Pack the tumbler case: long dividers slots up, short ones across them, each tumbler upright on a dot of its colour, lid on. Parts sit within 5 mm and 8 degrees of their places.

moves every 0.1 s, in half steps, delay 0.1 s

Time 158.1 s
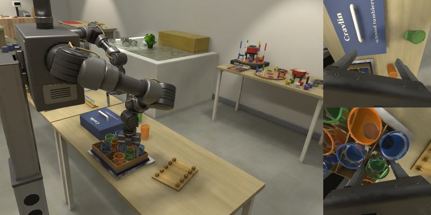C524 R466698527500600500600500495070e505598491 L437668620500600500592500538110e396563649

R510428487 L541524548500454500500
R521416468 L552530561500440500500
R538426439 L561534568500430500500
R555452413 L565538571500428500500
R564472398 L565542571502428501500
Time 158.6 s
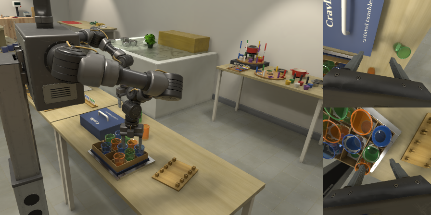C524 R471682519501600500600499495070e512586487 L448675633500600499567501575076e400568647

R566478395 L565542571503430500500
R565482396e530464370 L561544568501432498500
R565484396 L557542565501436498500
R562488404 L541534548501452498500
R557490410500500500500 L529520532503470500500
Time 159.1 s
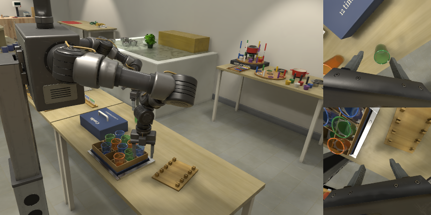C524 R487677494500600500600500495070e520578456 L462686650499600499516501599076e412581638

R547494427 L515512516503484500500
R531496448 L508506509501492498500
R515498476500500500500 L501504506501496498500
R505498494 L501502506
hold
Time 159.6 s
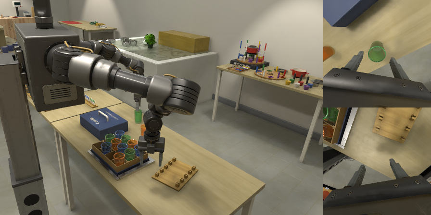C524 R496676481500600500600500495070e519574434 L465688653500600500504500600076e417586632

hold
hold
hold
hold
L500512497
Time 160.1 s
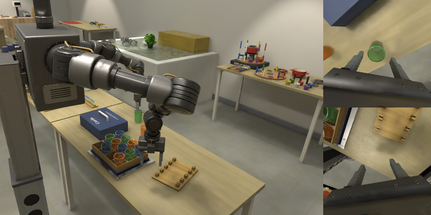C524 R496676481500600500600500495070e519574434 L465688653500600500505500600076e417586632

L501526496
L502542494
L502546497
L500542497
L500532500500500500468
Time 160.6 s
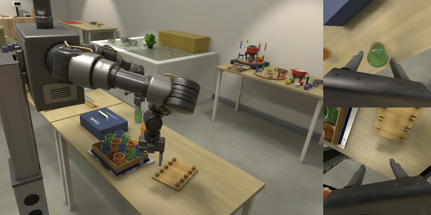C524 R496676481500600500600500495070e519574434 L466696652500600500505500600076e420591627

L499518502
hold
hold
L500500500
hold
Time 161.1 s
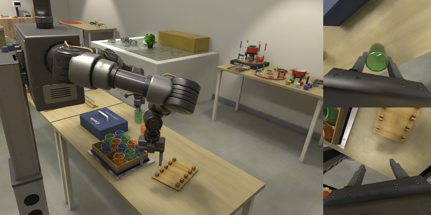C524 R496676481500600500600500495070e519574434 L466699652500600500505500600055e422596622

hold
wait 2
L500482497
L499462492
L496438472500500500500
L487428443
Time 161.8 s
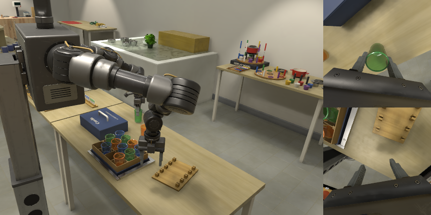C524 R496676481500600500600500495070e519574434 L466696652500600500505500600055e420592626

L484426418
L481436401
L481448391
L481454388
L479460387
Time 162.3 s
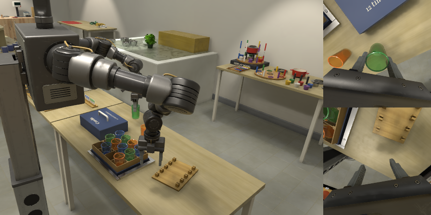C524 R496676481500600500600500495070e519574434 L462681633500600500505500600055e410580639

L479468384
L479474384
L479478382
L480484383e543490469
L480488383e555482459
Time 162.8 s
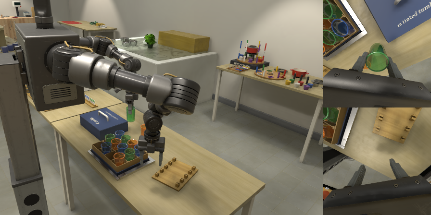C524 R496676481500600500600500495070e519574434 L457673605500600500505500600055e413579637

L480490383e561482451
L479492382e566482442
L479494382e565492433
L479496384e562500427
L479498382e564496418
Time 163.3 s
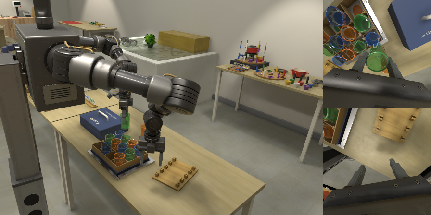C524 R496676481500600500600500495070e519574434 L453671577500600500505500600055e427575625

L477500383e564496408
L480498383e557504403
L480498383e555500393
L480498383e551492388
L479504387e542498387
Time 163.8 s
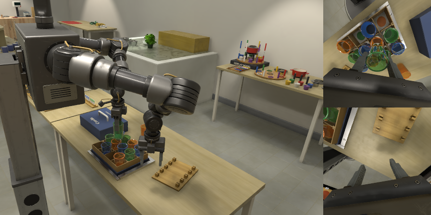C524 R496676481500600500600500495070e519574434 L448670548500600500505500600055e442576602

L484526408
L487548433e505558434
L494556465e494562465
L496548489
L499528502
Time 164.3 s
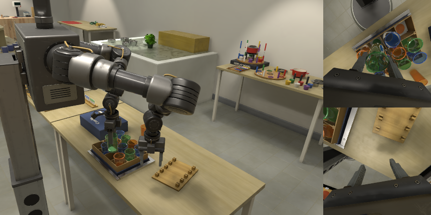C524 R496676481500600500600500495070e519574434 L444678528500600500505500600055e447583583

L499510502
hold
hold
hold
L499516502
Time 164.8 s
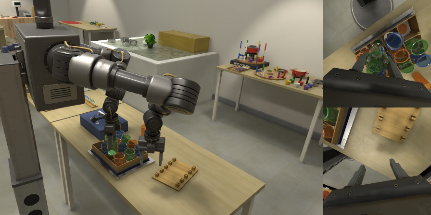C524 R496676481500600500600500495070e519574434 L444682528500600500505500600055e446586582

L500534503
L500558500
L501566498e474568498
L500562500e472566501
L499548502
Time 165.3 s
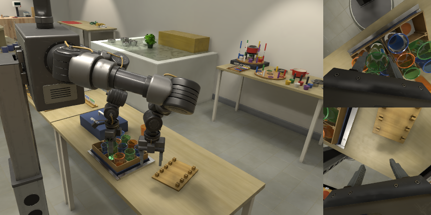C524 R496676481500600500600500495070e519574434 L444691528500600500505500600055e444594582

L499528502
L498514499500500500516e492520501
L498504499e493514502
hold
hold
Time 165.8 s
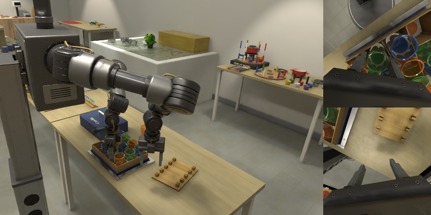C524 R496676481500600500600500495070e519574434 L444698528500600500505500600067e440602582

hold
hold
L500480500
L502458501
L505428506
L510416517501500498506
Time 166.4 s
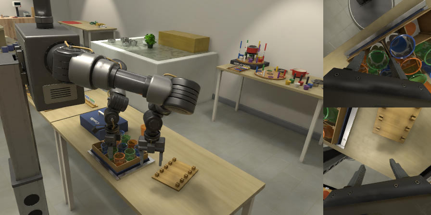C524 R496676481500600500600500495070e519574434 L444695528500600500505500600071e441600583

L525430546
L540460577
L550486600
L554496605
L554500605
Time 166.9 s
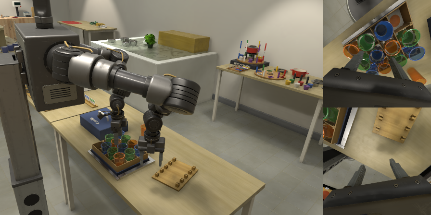C524 R496676481500600500600500495070e519574434 L451681541500600500505500600077e442588595

L553500602
L555500601
L555500601
L555500603
L555502606
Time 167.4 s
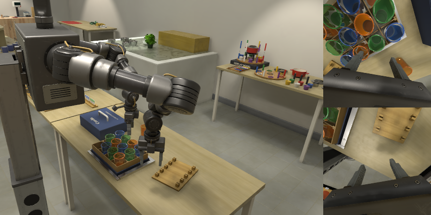C524 R496676481500600500600500495070e519574434 L464681566500600500505500600077e436583611

L552504604
L553504602
L551510595e498490506
L545516583
L529524554
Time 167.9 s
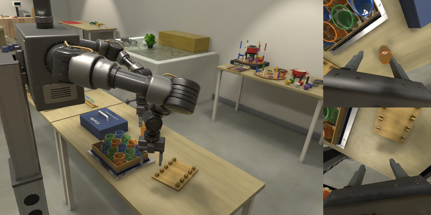C524 R496676481500600500600500495070e519574434 L477683591500600500505500600077e433580616

L514526525
L504522508
L500512503
L500506500
hold
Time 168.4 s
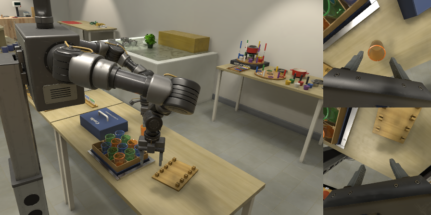C524 R496676481500600500600500495070e519574434 L482688598500600500505500600077e434583614

hold
hold
L500512500
L498526499
L497542498
L498546499
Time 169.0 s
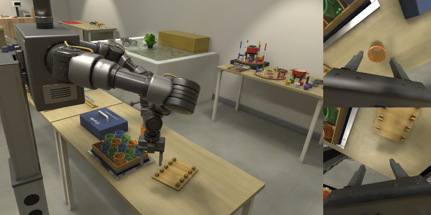C524 R496676481500600500600500495070e519574434 L481690598500600500505500600077e434585613

L500542497
L501530498498500499468
L500518500
L499508502500500500500
hold
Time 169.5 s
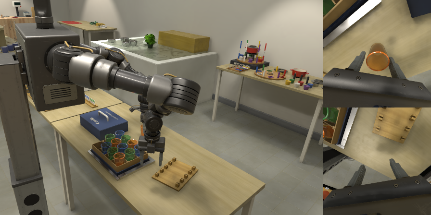C524 R496676481500600500600500495070e519574434 L481699598500600500505500600058e434591609

hold
hold
hold
L498482499
L494462495
L481436486
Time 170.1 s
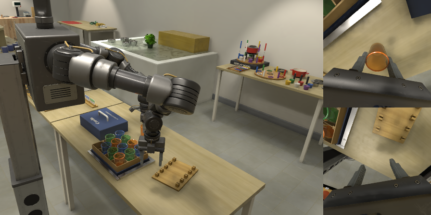C524 R496676481500600500600500495070e519574434 L481697597500600500505500600055e434591609

L462422471
L444418458
L431424446
L423436440
L419442437
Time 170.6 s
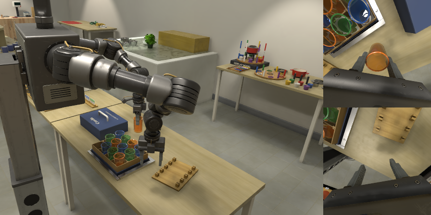C524 R496676481500600500600500495070e519574434 L470680589501600500505500600055e430579621

L417452433e497474510
L413464433
L408478429
L407488428
L409496427e526506465
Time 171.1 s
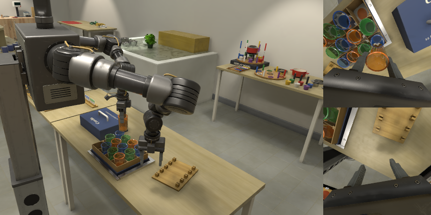C524 R496676481500600500600500495070e519574434 L449671572501600500505500600055e429575624

L408500426e539498447
L408500429e541506438
L410504430e538524436
L427526443
L447550461
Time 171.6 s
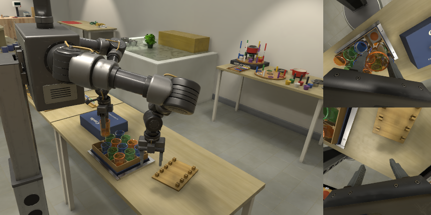C524 R496676481500600500600500495070e519574434 L427671555501600500505500600055e436578612

L473558480
L489546494
L500526500
L500510500
hold
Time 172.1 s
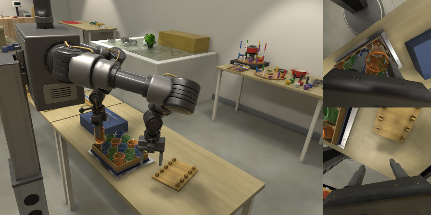C524 R496676481500600500600500495070e519574434 L422682552500600500505500600055e436590606

hold
hold
L502514501
L504532501
L502556501
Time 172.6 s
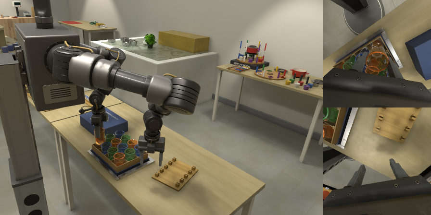C524 R496676481500600500600500495070e519574434 L422683552500600500505500600055e436590606

L500566500500498500500
L499562502
L500546500500500500500
L500528500
L500516500500500500515
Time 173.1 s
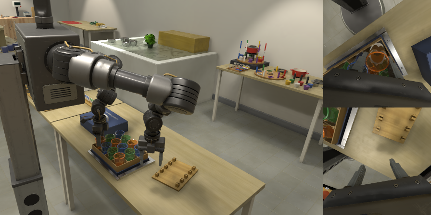C524 R496676481500600500600500495070e519574434 L423697552500600500504500600055e430601607

hold
hold
hold
hold
hold
R506500489 L500478500
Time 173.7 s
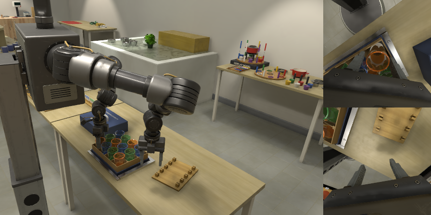C524 R496676481500600500600500495070e519574434 L423698552500600500504500600070e429602607

R513500480 L499454502e520464500
R516500475 L498424509500504500500e528438506
R515498476 L495410524500508500474
R509498484 L490426560500518500500
L484456595500528500500
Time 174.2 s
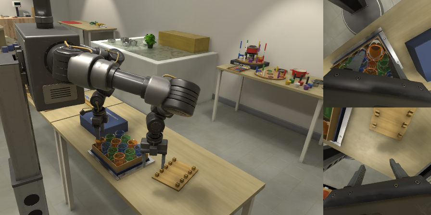C524 R499676476500600500600500495070e518573429 L422683554500600500508500600070e434592609

L478478620500534500500
L477484625499536502500
L478486623500536500500
L479486619500536500500e387458598
L479488619500536500500e383454587
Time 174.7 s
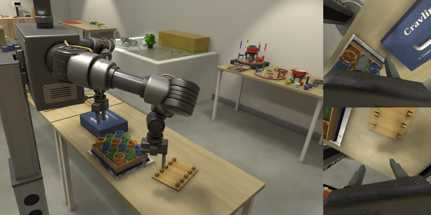C524 R499676477500600500600500495070e518573428 L417678583500600500535500594044e416581635

L479490619502538501500
L480494620500538500500
L479498622500538500500e369486552
L479500619500534500500
L478504606500532500500
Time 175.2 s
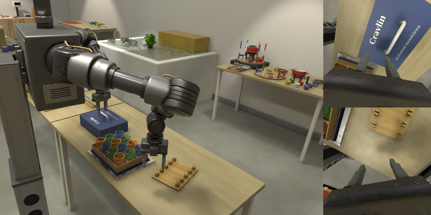C524 R499676476500600500600500495070e518573428 L413676612500600500562500578044e386572652

L487508575500524500500
L493514542500514500500
R501502498 L498514519500508500500
L500510510
hold
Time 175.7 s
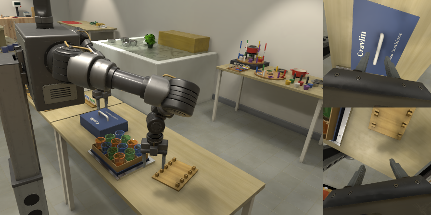C524 R499676476500600500600500495070e518573428 L410679626500600499573501568044e371572656

hold
hold
hold
hold
hold
L500518500
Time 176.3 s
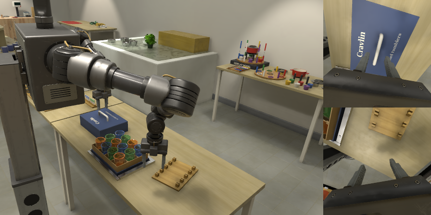C524 R499676476500600500600500495070e518573428 L410679626500600500573500568044e371572656

L500538500
L498558499
L501564498501502498500
L501558498
L501544498503500500460
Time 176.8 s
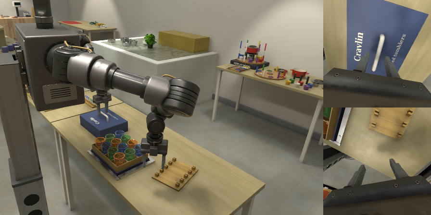C524 R499676476500600500600500495070e518573428 L410688626500600500573500568044e373578655

L500522500500500500460
L500508500500500500460
L500502500500500500466
hold
hold
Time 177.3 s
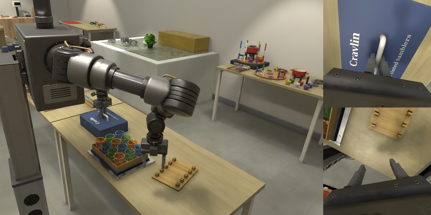C524 R499676476500600500600500495070e518573428 L410694626500600500574500568012e375582653

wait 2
L500480497
L502456494
L514426475e511454508
L522412454e529452504
L534408431e558452496
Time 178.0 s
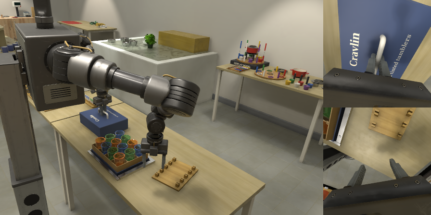C524 R499676476500600500600500495070e518573428 L411687624500600500573500568012e374578654

L541418418e578462486
L547434407e599470474
L550450400e614478461
L551470395e622490446
L554486391
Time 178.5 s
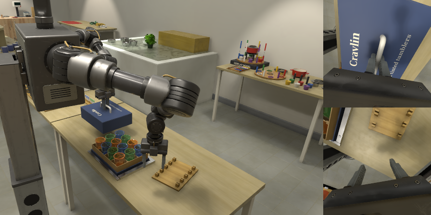C524 R499676476500600500600500495070e518573428 L421669605500600501573500568012e394569650

L557496387
L557500387
L554500388
L553500385498502499500
L554498388e587506397
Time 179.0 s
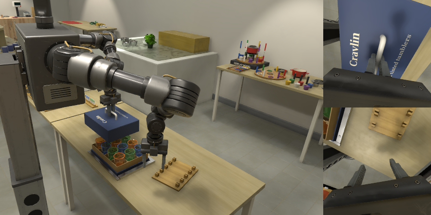C524 R499676476500600500600500495070e518573428 L434668578500600500573500568012e423572631

L555498389e578504396
L553498392e568502396
L547500400e558494399
L535500426e544480418
L523502455e527482448
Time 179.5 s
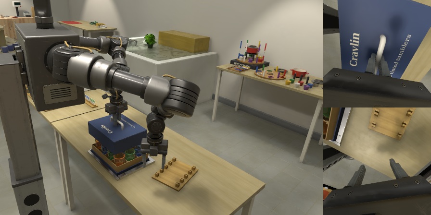C524 R499676476500600500600500495070e518573428 L447668551500600500574500567012e441573606

L511500478
L506500489
hold
L501500498
hold
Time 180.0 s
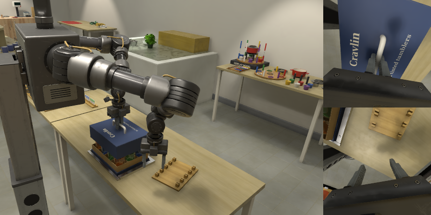C524 R499676476500600500600500495070e518573428 L450668545500600500574500567012e445571598

hold
hold
hold
L499514502
L499530502
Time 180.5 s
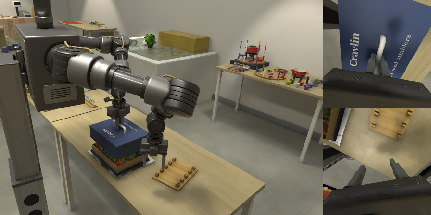C524 R499676476500600500600500495070e518573428 L450668545500600500574500567012e445571598

L499544502
L500548500
L498544499
L500538500
L499534502
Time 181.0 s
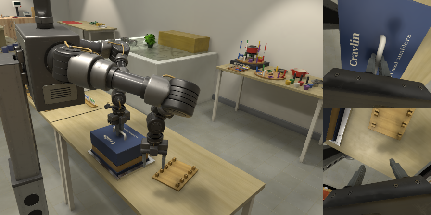C524 R499676476500600500600500495070e518573428 L450679545500600500574500567012e444579597

L498536499
L498536499
L500532500
L500524500
L500514500
